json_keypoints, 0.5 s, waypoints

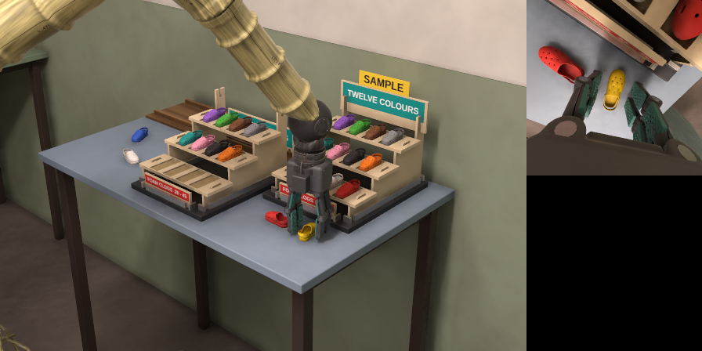R 675 -617 26, 0 0 -100, 35 -94 0, 50. Base. Camera -283 -1617 793, 58 69 -43, 76 -65 -2
{"arm": {"points": [674.1, -617.0, 146.3, 662.4, -583.9, 26.3, 687.0, -649.4, 26.2]}, "base": [0.0, 0.0, 0.000]}

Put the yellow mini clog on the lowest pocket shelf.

{"arm": {"points": [674.1, -616.2, 145.9, 666.9, -595.7, 26.0, 682.4, -635.8, 25.9]}, "base": [-0.1, 0.0, 0.000]}
